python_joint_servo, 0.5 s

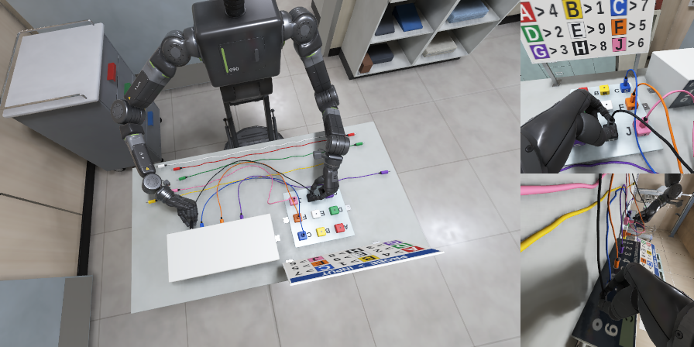R joints 26 57 -40 81 -56 30 39, 551 -340 45, 84 0 -55, 0 100 0, 3, tips 16 33 124, 16 58 126, 7 45 63, -10 43 57, -21 41 52. L joints 21 22 -13 97 36 -64 36, 543 178 74, 10 -53 -84, -98 -18 0, 3, tips 15 -35 124, 16 -60 125, 7 -45 64, -10 -43 57, -22 -42 52. Torso joints 351. Base. Camera 770 -48 1003, -36 3 -93, 19 98 -5
right.servo_j([0.452, 0.992, -0.706, 1.407, -0.983, 0.519, 0.683])
right.gripper.move(0.003)
right.move_thumb(0.016, 0.033, 0.124)
right.move_index(0.016, 0.058, 0.126)
right.move_middle(0.007, 0.045, 0.063)
right.move_ring(-0.010, 0.043, 0.057)
right.move_little(-0.021, 0.041, 0.052)
left.servo_j([0.368, 0.393, -0.219, 1.694, 0.624, -1.121, 0.636])
left.gripper.move(0.003)
left.move_thumb(0.015, -0.035, 0.124)
left.move_index(0.016, -0.060, 0.125)
left.move_middle(0.007, -0.045, 0.064)
left.move_ring(-0.010, -0.043, 0.057)
left.move_little(-0.022, -0.042, 0.052)
torso.move(0.351)
base.move(0.000, 0.000, 0.000)

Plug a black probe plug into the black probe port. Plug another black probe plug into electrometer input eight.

right.servo_j([0.456, 0.991, -0.708, 1.407, -0.986, 0.518, 0.686])
right.gripper.move(0.001)
right.move_thumb(0.016, 0.041, 0.122)
right.move_index(0.017, 0.051, 0.124)
right.move_ring(-0.011, 0.042, 0.057)
left.servo_j([0.364, 0.394, -0.218, 1.700, 0.624, -1.123, 0.637])
left.gripper.move(0.000)
left.move_thumb(0.016, -0.042, 0.122)
left.move_index(0.017, -0.054, 0.123)
left.move_little(-0.021, -0.041, 0.051)
